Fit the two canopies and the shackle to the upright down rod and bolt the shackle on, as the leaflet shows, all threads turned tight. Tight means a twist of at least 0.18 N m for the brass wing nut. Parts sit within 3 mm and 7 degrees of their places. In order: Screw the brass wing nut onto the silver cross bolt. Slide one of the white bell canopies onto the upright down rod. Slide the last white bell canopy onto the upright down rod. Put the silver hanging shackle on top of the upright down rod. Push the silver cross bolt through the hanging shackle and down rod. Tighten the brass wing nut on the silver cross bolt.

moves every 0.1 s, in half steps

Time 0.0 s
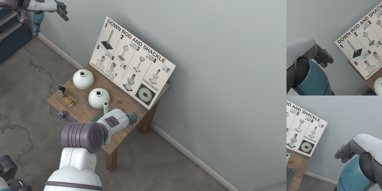C564 R500735327500600500577499563119t521486652i530630654m506630655e464696196 L430748447500600500423500436119t522514652i530370654m506370654e313747461

hold
B500499500
B500496502
B500492504
B500487506
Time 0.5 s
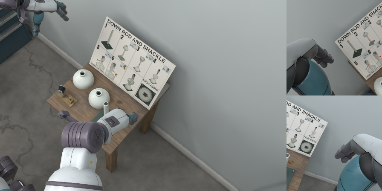C564 R500735327501600500577499564119t521486652i530630654m506630655e465696196 L430748446500600500424500435119t522514652i530370654m506370654e313747459

B499483507
B499479509
B499476511
B500472513
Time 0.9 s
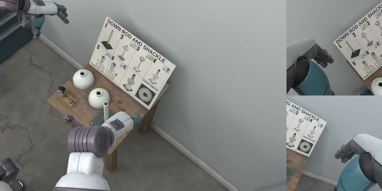C564 R503735325500600500576499565119t521486652i530630654m506630655e472696193 L431748443500600500425500434119t522514652i530370654m506370654e314747452

B499469514
B499467515
B499464516
B500462518
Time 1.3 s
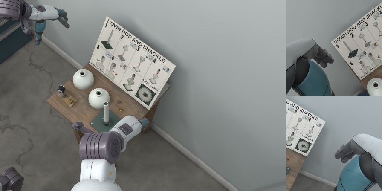C564 R511735321500600500573499569119t521486652i530630654m506630655e484696188 L433748435500600500428500430119t522514652i530370654m506370654e315747441

B500460519
B499460519
B499459518
B499459519
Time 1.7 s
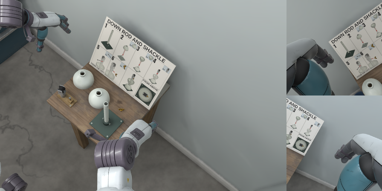C564 R519735318500600500569500572119t521486652i530630654m506630655e499696183 L436748428500600500432500427119t522514652i530370654m506370654e317747427

B499458519
B499459519
B500460518
B500462517
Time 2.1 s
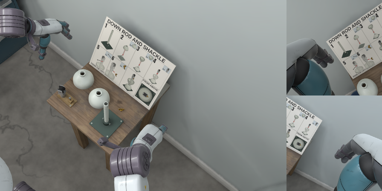C564 R528735314500600501565499576119t521486652i530630654m506630655e515696179 L438748419500600500436500423119t522514652i530370654m506370654e320747413

B499464516
B499466515
B499469514
B499472513
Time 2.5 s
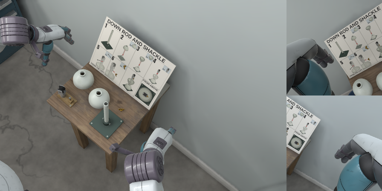C564 R535735311500600501562499579119t521486652i530630654m506630655e528696176 L441748413500600500439500421119t522514652i530370654m506370654e324747401

B499476511
B500479510
B500483508
B500487506
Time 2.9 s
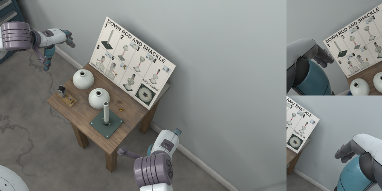C564 R540735310500600501559499580119t521486652i530630654m506630655e537696175 L443748409500600500442500419119t522514652i530370654m506370654e326747394

B500492504
B500496502
hold
hold
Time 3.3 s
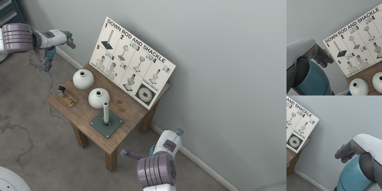C564 R541735310500600501559499581119t521486652i530630654m506630655e539696174 L444748408500600500442500418119t522514652i530370654m506370654e326747392

hold
hold
hold
R500496500 L500496500
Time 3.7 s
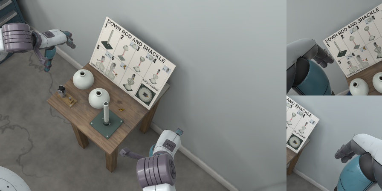C564 R541735310500600501559499581119t521486652i530630654m506630655e539696174 L444748408500600500442500418119t522514652i530370654m506370654e326747392

R498486499e494482498 L498486499e513508506
R498472499e488466495 L498472499e521508509
R498460499e487452494 L500460497e524500509
R498452499e487448497 L500452497e523488506
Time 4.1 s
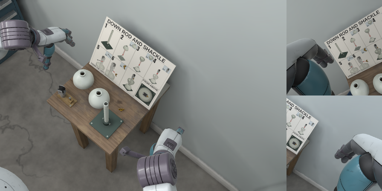C564 R541730310500600501559499581119t521486652i530630654m506630655e537691174 L443743408501600500442500418119t522514652i530370654m506370654e330748393

R498446499e487446497 L500444500e525480505
R498452499e490450497 L500450500502500501500e520478504
R500454500501500498500e490452497 L502454501e517476501
R502458501e493454496 L500458500e513474500
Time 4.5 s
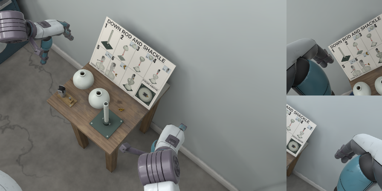C564 R540721309500600501559499581119t521486652i530630654m506630655e535680173 L443733408500600500442501418119t522514652i530370654m506370654e334743394

R500456500e491452498 L501456498500500500500e513472500
R500454500e491452498 L501456498e511470499
R500456500e491452498 L500456500e511470499
R500460500e494454498 L499460502e508470499
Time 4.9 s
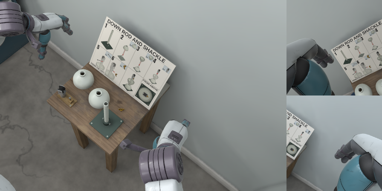C564 R540710309501600501559498581119t521486652i530630654m506630655e533670173 L443723408501600500442501418119t522514652i530370654m506370654e336737394

R500458500e494452498 L500458500e508468499
R500454500e494450498 L501456498e510466498
R500452500e491448498 L501450498e511464499
R501454498e491450498 L500452500e510466498
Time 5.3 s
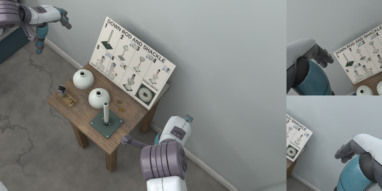C564 R540701310501600501559499581119t521486652i530630654m506630655e532660173 L443714408501600500442501418119t522514652i530370654m506370654e338730394

R501454498e491450498 L500454500e511468499
R500454500e491450498 L500454500e510468498
R499458502e493450499 L500458500e508470496
R499460502e493450499 L499460502e511472496
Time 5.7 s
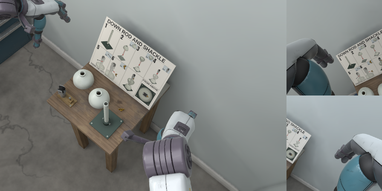C564 R540692309501600501559499581119t521486652i530630654m506630655e530650172 L443705408501600500442501418119t522514652i530370654m506370654e340724393

R502464501e494450501 L502464501e511474496
R502472501e496450499 L503474503e508478494
R503486503499500502500e499464502 Le509492495
R503498503 L502500501
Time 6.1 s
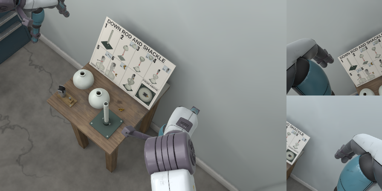C564 R541686310501600501559499581119t521486652i530630654m506630655e529640173 L443699408501600500442500418119t522514652i530370654m506370654e342720392

R502506501 L502506501499500502500
hold
L500494500
hold
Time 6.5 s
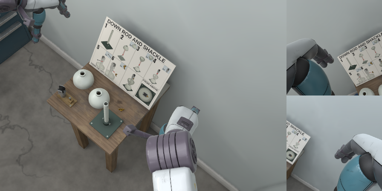C564 R541687310500600500559500581119t521486652i530630654m506630655e529641173 L444700408500600500442500418119t522514652i530370654m506370654e343720392

hold
Li499500500m500503500
Li497500500m500524497
Li494500500m501558479
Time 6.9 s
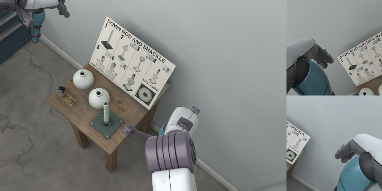C564 R541687310500600500559499581119t521486652i530630654m506630655e529641173 L444700408500600500442500418118t522514652i529370654m506379654e343720392

Li493500499m502566450
Lm502543447
Lm502515465
Lm501503487
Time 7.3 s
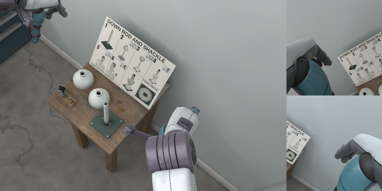C564 R541687310500600501559499581119t521486652i530630654m506630655e529641173 L444700408500600500442500418084t522514652i522374654m508445598e343720392

Lm500501495
Lm500500498
Ri499500500m500497500
Ri497500500m500476497
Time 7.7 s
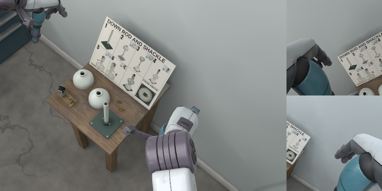C564 R541687310500600501559499581119t521486652i529630654m506627654e529641173 L444700408500600500442500418083t522514652i522374654m509446593e343720392

Ri494500500m501442479
Ri493500499m502434450
Rm502457447
Rm502485465
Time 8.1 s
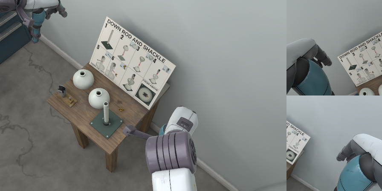C564 R541687310500600501559499581084t521486652i522626654m508556601e529641173 L444700408500600500442500418083t522514652i522374654m509446593e343720392

hold
Rm500499495
hold
R504510498503500503500m500500499 L501506498500500497500
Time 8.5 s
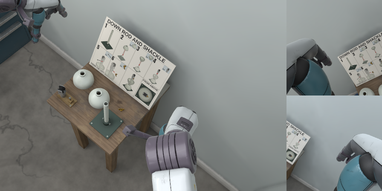C564 R541687310500600501559499581083t521486652i522626654m508554593e529641173 L444700408500600500442500418083t522514652i522374654m509446593e343720392

R508524494508498509500i500499500 L503516500498500496500t500499500i500501500e487506497
R518546484517498517500t500504501i500495500e533564454 L507530501497498495500t500496501i500505500e473506495
R526566475526496525500t500507501i500494500e549606432 L510536500496498492500t500493501i500506500e462502492
R530578467530494530500t500510501i499494499e560642425 L511542499495498491500t500491501i500506499e462508492
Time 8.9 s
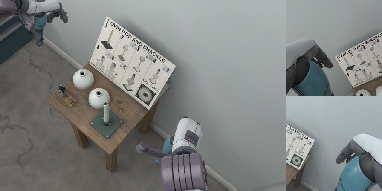C564 R543695308490599511558497582076t522491653i522618656m509554593e535652165 L445705409504600498443500418075t522509653i522382656m509446593e338722391

R527568470530494527500t500510500i500494498 L510536498495498491500t500490500i500506498e470514493
R523558475526494522500t500510500i500493499 L510536500496498492500t499490500i499507499
R518554478523494519500t500510500i500492500 L505532504496498492500t499490500i499508500
R518554478523492519500t500510500i500490500 L503532505496498492500t500490500i500510500e491532495
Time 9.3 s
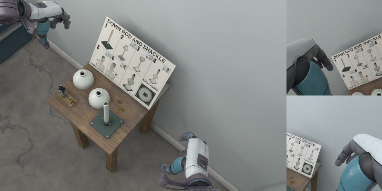C564 R548709303472591530555490583055t522505653i522607655m509554593e546683152 L447713408510599495445502417055t521495653i521393655m509446593e333725390

R517554480523492519500t500511500i500490500 L506534502495498491500t500489500i500511500e494538495
R516556484523492516500t500511500i500490500 L510538500495498491500t500489500i500511500
R513558490521492515500t500511500i500490500e512684502 L510540500495496493500t500489500i500506500
R512556492521492515500t500510500i501489500e496670505 L507540501495496493500t500490500i500505500
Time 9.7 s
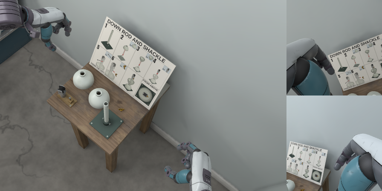C564 R550720300460581542551482584035t522519653i522593655m509554593e550722150 L449720408516598492446502416035t521481653i521405655m509446593e331732389

R512558492520492514500t500510500i501489500 L506540502495498491500t500499500i500504500
R506572505525488513500t500509500i501489500 L507554504493498486500i500501500
R500600526531484513500t500509500i501489500 L510578503491496482500t500499500i500502500
R490614556526482509500t500510500i500495500 L515594504490494481500t500496500
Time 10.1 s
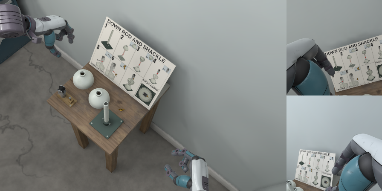C564 R551733302450570551547473584018t521529653i523581655m509554593e546754151 L451730409524596489448503415033t521480653i522407655m509446593e326739386

R478610580520484504500t500510500i500496500 L515598507489494478500t500495500
R466596597511488496500t500504499i501494499m500500499e510560566 L512596507489494478500t501487498i502514498m500500498
R457592605505490494500t500499500i500500501m499500500e514564584 L509600508488494477500t500501500i500501500m500500499e449548468
R455584608499492489500t500501500i500500501m500500501e518558598 L509596505489494478500t500502500m500500501
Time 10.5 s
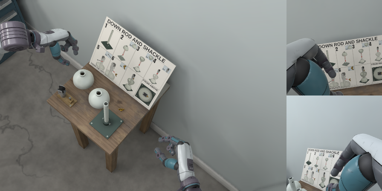C564 R544756323445566551537464586010t521536653i524577655m508554593e546769164 L454752410539590482453503412023t521473653i522413654m509446592e317750381

R455584611496492486500t501506499i501495499m501500500 L509598505489494478500
R455582611493494484500t502520495i503480493m501500496 L507598504489492478500
R455582611490496484500t500501501i500501500m499500500 L507598504488492477500i500499500
R452582611487498484500t499495502m499500501 L507598504489494478500
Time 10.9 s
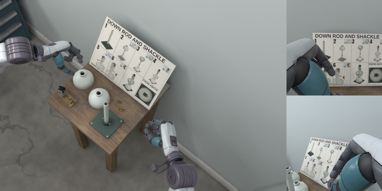C564 R535773345449574545529466589000t522545652i525570653m508554592e548781187 L457771410553582478457503410027t521475653i522409655m509446593e309760374

R453584609484498482500m500500502 L506598505489494478500
R455588608481498479500 L507598504489494478500e474542465
R457592608479500478500 L509598502489492478500e480544465
R458596603477500478500 L511596499489492478500e487550466
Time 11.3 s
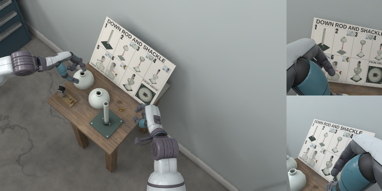C564 R526792366459585533523475594005t521540653i524576655m509554593e546789212 L459790411564572475461502408027t521475653i522409655m509446593e305768367

R461600600474500475500 L513596497489494478500
R465604593474502475500 L515592497491494480500
R468604583475502477500 L515584497493494481500
R472598562481502482500 L514572496493494484500
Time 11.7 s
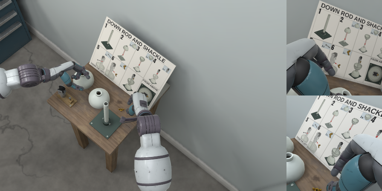C564 R518813383471594516520489597005t521540653i524576655m509554593e541792235 L462808410574561473465501406027t521475653i522409655m509446593e305780360

R478588542487502487500 L512560495493494486500
R485568521 L511546496495496488500
R494546508498502496500 L508532496496498492500
R499522502 L504518498498498496500
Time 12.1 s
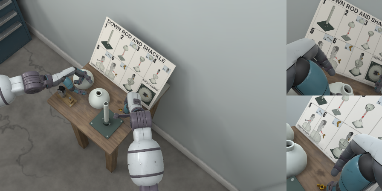C564 R515825388475596513520492598005t521540653i524576655m509554593e536796243 L464816409579555472467500406027t521475653i522409655m509446593e306787356

hold
L500502500
hold
hold
R502508501 L507504498
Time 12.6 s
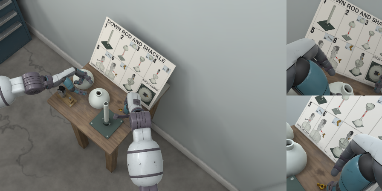C564 R515825388476596513520492598005t521540653i524576655m509554593e535796242 L465816409579555473467500405027t521475653i522409655m509446593e307788355

R502516501 L515510497
R500526503500502500500 L528518495
R499530504 L535524493t500499500i500501500
R498534506 L540526489t500500501e537524499
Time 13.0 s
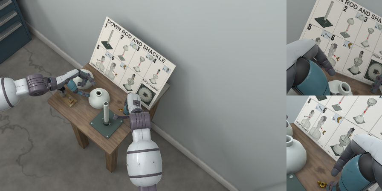C564 R516829388476596513521492597005t521540653i524576655m509554593e534798242 L468819408579555473467500405027t521475653i522409655m509446593e311792354

R496534505t500503500i500498500 L540524489500502500500t500496500i500504500m500500499e537522499
R496530505t500506500i500495500 L535518492t500499500i500501500m500500499e534522497
R495528503t500506500i500495500 L529518490500500500500t500496500i500503500m499500500e529524493
R497518503t500506500i501494500 L519510493t500496500i501505500m500500501
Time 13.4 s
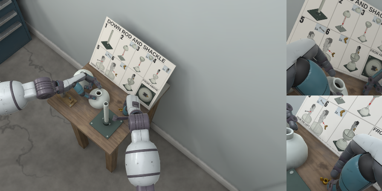C564 R515836389476596513521492597000t522545654i524572655m509554593e532800243 L476824406579554472466500406024t521473653i522411655m508446592e318797354

R497512500t500505500i501494500 L511506496t500496500
Rt500505500i501494500 Lt500496500i500505500
Rt500504499i501496499 L502502501t500496500i500504500
Rt501509496i502491496m500500497 Lt500496500i500504500
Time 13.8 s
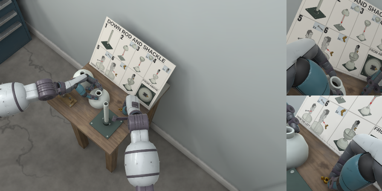C564 R515836389476596513521492597000t522548654i525568656m509554593e532800243 L478825405579554472467500406016t522468653i523417655m509446593e319798354

Rt501514494i502486494m500499496 Lt500499500i500501500
Rt502516494i502486494m500500496 Lt500494498i501506498m500500498
Rt501514495m500500496 Lt501488497i502512497m500501496
Rm500500496 Lt501485496i502514496
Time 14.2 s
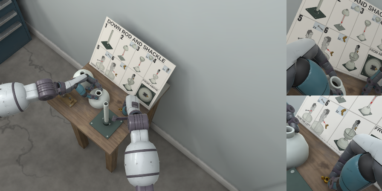C564 R514837389476596513521492597000t522549653i525566654m509554588e531800243 L478825405579554472467500406013t522466653i523419654m509446591e319798354

Rm500500496 Lm500500496
Rt502514495m500500496 L500502503i502514496m500500496
Lm500500496
Rm500500496 Lm500500496
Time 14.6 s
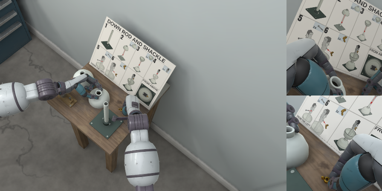C564 R514837389476596513521492597000t522549653i525566654m509554583e531800243 L478825406579554472467500406012t522466653i523419654m509446586e319798354

L502502501
Lm500500496
R502504501m500502498 L502498501
R502498501 L502494501m500499497
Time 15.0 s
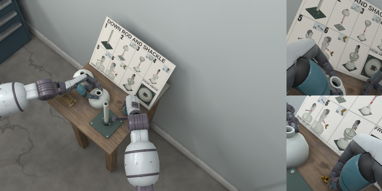C564 R514837389476596513521492597000t522549653i525566654m509555579e531800243 L478825406579554472467500406012t522466653i523419654m509446581e319798354

R500486497503500497500 L499484502
R495472491509500492500t502512496i502489496 L495472503
R489462478521498484500t502507498i501493498 L491456505m500499499
R483462465536496473500t501506499i500495499 L489444504
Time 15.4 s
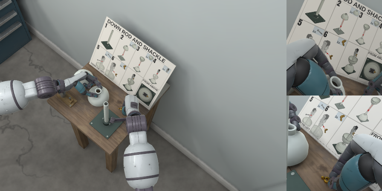C564 R514832388481596519520484597000t522549653i525567655m509556578e532801239 L477820406579554472467500406013t521466653i523419654m509445580e318796355

R480464452546494463500i500493498 L486432504
R479468444554490454500t501508498i501491497 L483422504
R482470441558488449500t502510496i502490496 L483412502e480458525
R485472440559486448500t502512496i502489496 L485410496
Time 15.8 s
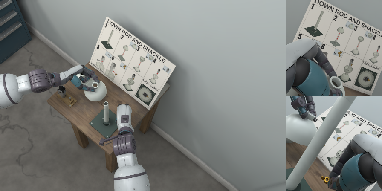C564 R512826380504588547507453588000t521549653i525567655m509556578e528809217 L474807407579554473467500406013t521466653i523419654m509444579e315790358

R490472443558482446500t502513495i502488495 L489408491
R496472442556480445500t502514495i502486494 L493410486
R500474443553478443500i502486495 L497412479
R505476444551476441500t503514495 L500412474e501470521
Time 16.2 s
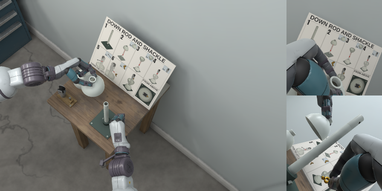C564 R511817369525554580469426560000t521549653i525567655m509556578e517816197 L472786404579554473467500405013t521466653i523419654m509444579e313784362

R508474447549472442500 L504412467
R509474448546468442500 L509414464
R515474450544466440500 L514424455
R518472453541464441500 L522430448
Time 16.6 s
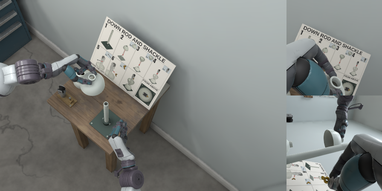C564 R512810359520516597430433526000t521549653i525566655m509556578e515815187 L474769397579554473467500405013t521466653i523419654m509444579e315780366

R521470455540462442500 L527440442
R523468457537458443500 L531450440e546502520
R526466459533456442500 L535466438
R530462460530452442500 L538482438
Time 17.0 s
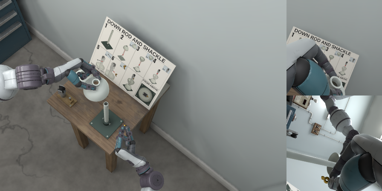C564 R515803350494488599407465490000t521549653i525566655m509556578e526808189 L480758385579554473467500405013t521466653i523419654m509444579e324781369

R532458464526448444500 L540502442497502500500
R534456468523446444500 L537526453
R536452478518444444500 L528544466
R539452488513442446500 L519552477
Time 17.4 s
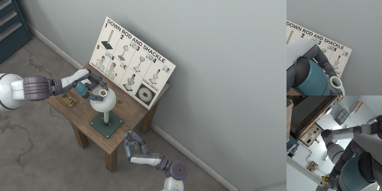C564 R519795343459481589409500458000t521549653i525566655m509556578e541795200 L487761376579554472467499406013t521466653i523419654m509444579e333788368

R538454501508442450500 L511550486e498524480
R535460514503446456500 L506548492e493518484
R527468520501456464500 L503540497
R517480520499470476500 L500530500
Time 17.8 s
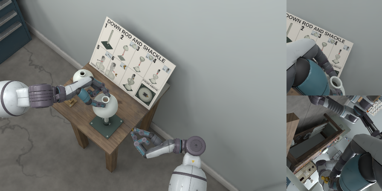C564 R525787342423497564439531427000t521549653i525566655m509556578e550782221 L489772373579554472467499406013t521466653i523419654m509444579e333792364

R508490515499482486500 L498516499
R504494508
R500498503500498497500t503509497i502491496
Rt503505499i501494498
